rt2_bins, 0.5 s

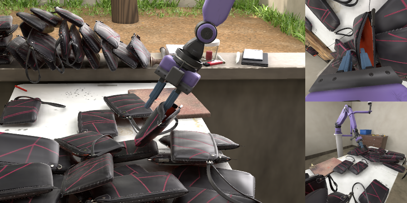R 438 383 133, 36 36 -86, -84 -28 -47, 28. Camera -240 1284 551, 57 -75 -34, -79 -62 3

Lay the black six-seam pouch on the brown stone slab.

0 128 128 128 128 128 128 255
